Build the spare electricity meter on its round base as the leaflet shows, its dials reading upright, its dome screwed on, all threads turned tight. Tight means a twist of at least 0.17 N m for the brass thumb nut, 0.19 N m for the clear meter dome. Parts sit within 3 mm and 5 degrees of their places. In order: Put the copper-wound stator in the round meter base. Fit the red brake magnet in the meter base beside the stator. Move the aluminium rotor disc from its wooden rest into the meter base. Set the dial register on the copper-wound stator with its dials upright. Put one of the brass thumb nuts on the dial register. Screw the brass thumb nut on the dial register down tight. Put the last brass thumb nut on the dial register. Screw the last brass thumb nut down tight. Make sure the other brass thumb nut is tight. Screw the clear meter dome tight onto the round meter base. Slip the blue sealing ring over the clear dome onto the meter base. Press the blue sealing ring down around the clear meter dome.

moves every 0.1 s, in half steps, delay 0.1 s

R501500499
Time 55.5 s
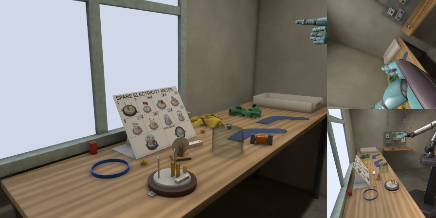C513 R641477498452490587583526549096t515488623i521606624m504606625r487607622l472604602e658438364

hold
Ri501500500r500489501l500498501
Ri502500500m501500500r500458494l502476507
Ri502500500m502500500r502437467l506446496
Rm502500500r503449447l507439468
Rr502477457l505461455
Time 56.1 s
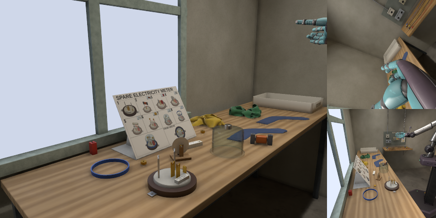C513 R641477498452490587583526549096t515488623i523605624m505606625r488550603l476562606e658438364

Rl501489465
Rr500500496l500500486
Rt500501500i501499500m500499500r500501495l500501493
R500512506497496497500t500512501i500485501m500488500
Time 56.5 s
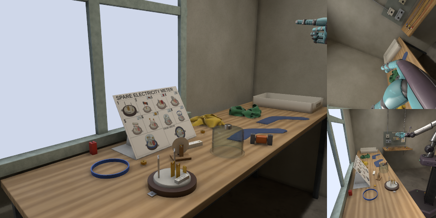C513 R641477498452490587583526549096t515488623i523605624m506606625r490539570l478538563e658438363

R496534513493492493500i500485501
R492566526487484488500t500514501i500487500m500488500
R488596536482478481500t500512500i500489500m500488500
R485618546477472475500t500513500i500488500m500488500
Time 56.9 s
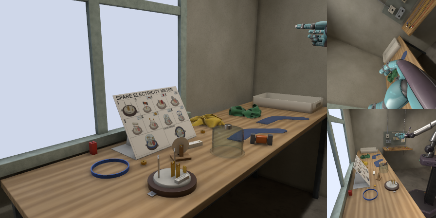C513 R640484501447496585581525552074t515502624i523589625m506593625r490540566l478539559e657437370

R483632550475468471500t500513500i500488500m500488500
R482636552476468470500t500510500i500495500m500489500
R482640552478468468500t500503500i500496500m500495500
R480638550479466467500t500502500m500496500
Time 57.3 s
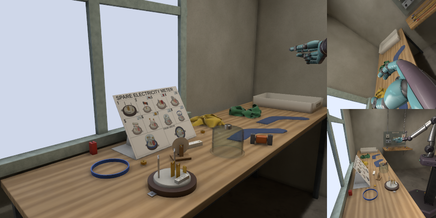C513 R636505509434516574575520563046t515517624i523577625m506578625r490540566l478539559e652436390

R479638552479466467500t500503500i500497500
R479636552480466465500t501515498i500492499m500492498r500500497l501501498
R479638552483468465500t500505499i500497499m500497499r500500499l501500500
R479638552485468464500t500497500i500502500m500501500r500500501
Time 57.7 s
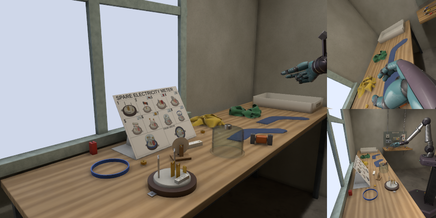C513 R632529517427536557565515574032t516525624i523571625m506572624r490540565l479539558e650442413

R478638550486466465500i500505501
R478636550487466464500r500500501l500500501
R478636550489468462500
R476636552492468462500e477584604
